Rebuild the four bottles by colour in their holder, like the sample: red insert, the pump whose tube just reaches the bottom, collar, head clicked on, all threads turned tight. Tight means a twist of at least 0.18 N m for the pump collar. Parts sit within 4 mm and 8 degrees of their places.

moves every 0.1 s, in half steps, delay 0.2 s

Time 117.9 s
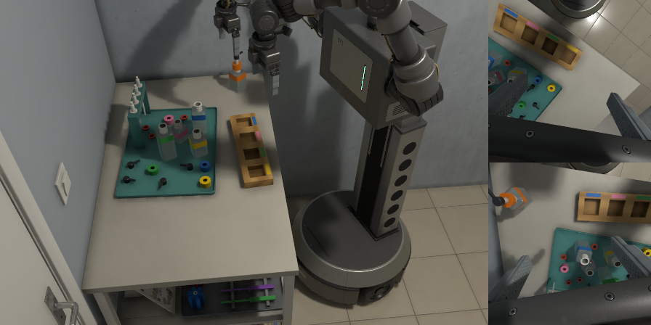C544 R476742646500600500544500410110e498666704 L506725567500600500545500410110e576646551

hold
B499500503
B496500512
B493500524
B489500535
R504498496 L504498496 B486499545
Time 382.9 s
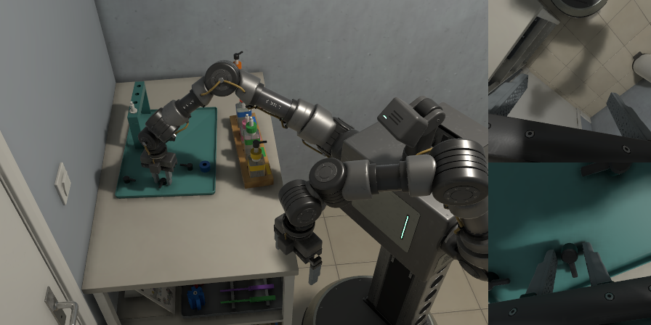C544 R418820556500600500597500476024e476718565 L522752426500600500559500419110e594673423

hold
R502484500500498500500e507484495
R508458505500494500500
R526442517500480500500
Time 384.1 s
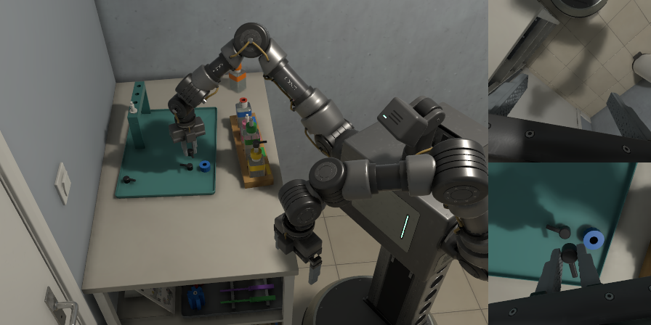C544 R447799576499600500585501553021e506694588 L522752426500600500559500419110e594673423

R602454570502422498500e612504584
R600454568502422498500e611514575
R600454568502422498500e612520565
R594456564502428498500e606518549
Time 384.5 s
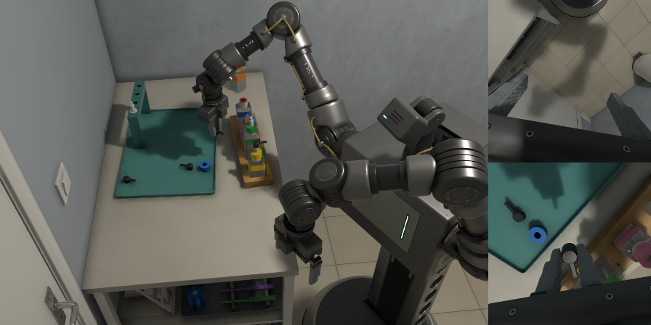C544 R469789591499600499541501591021e530694606 L522752427500600500559500419110e594673423

R585462557502436498500e592510529
R562482542502454498500
R536510526500472498500
R515522512500488498500
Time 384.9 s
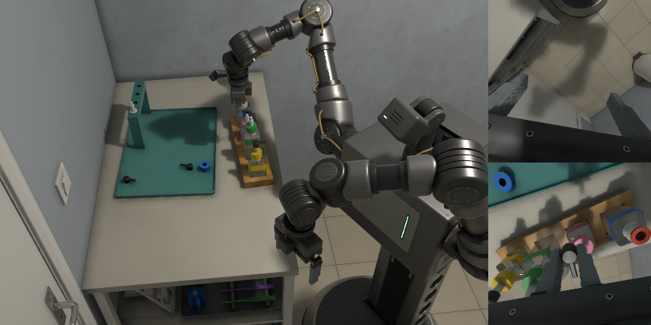C544 R488781604499600500492500600021e550697614 L522752427500600500559500419110e594673423

R504514504
hold
hold
hold
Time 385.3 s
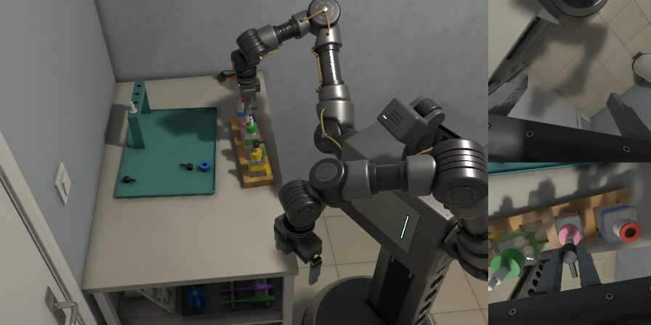C544 R491784606500600500483500599021e552699615 L522752426500600500559500419110e594673423

hold
R498506500500498500500
R496512500
R498514500
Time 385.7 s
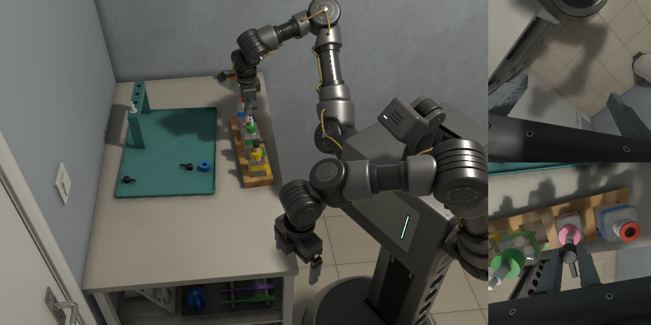C544 R491784606500600500483500599021e551699615 L522752426500600500559500419110e594673423

R500512498
R500510498
R500510500
R500518500
